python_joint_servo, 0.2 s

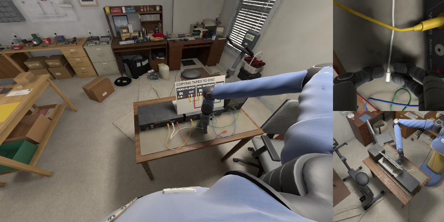R joints 86 61 -117 116 -71 -17 161, 558 -437 12, -4 -12 -99, 95 -30 -1, 17, tips 0 -20 159, 15 20 159, -15 18 160. Torso joints 775. Base. Camera 132 -26 809, 65 -15 -75, -23 -97 0
arm.servo_j([1.503, 1.071, -2.037, 2.028, -1.231, -0.297, 2.818])
arm.gripper.move(0.017)
arm.move_thumb(0.000, -0.020, 0.159)
arm.move_index(0.015, 0.020, 0.159)
arm.move_middle(-0.015, 0.018, 0.160)
torso.move(0.775)
base.move(0.000, 0.000, 0.000)

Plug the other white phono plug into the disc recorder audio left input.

arm.servo_j([1.523, 1.067, -2.060, 2.032, -1.230, -0.290, 2.822])
arm.gripper.move(0.009)
arm.move_thumb(0.000, -0.016, 0.159)
arm.move_index(0.015, 0.016, 0.160)
arm.move_middle(-0.015, 0.013, 0.160)
torso.move(0.774)
